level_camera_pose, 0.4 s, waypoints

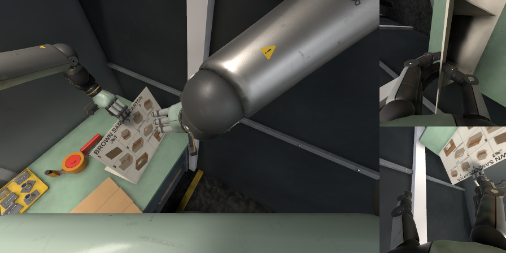R -33 374 297, -25 75 61, -95 -5 -32, 126, tips 0 -75 145, 23 74 147, 0 74 147, -23 74 147. L -308 551 431, 46 87 -18, -82 50 29, 0, tips 0 5 143, 23 -8 146, 0 -9 145, -23 -10 146. Base. Head 0 55. Camera 821, 0 82 57, 100 0 0
R492593324475575561405495468126t500500500i500500500m500500500r500500500 L423638358546587482418550529000t500500500i500500500m500500500r500500500 B500500500 E500500

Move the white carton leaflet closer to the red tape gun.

L430627355546587482418550529000t500473481i500517492m500515493r500517492
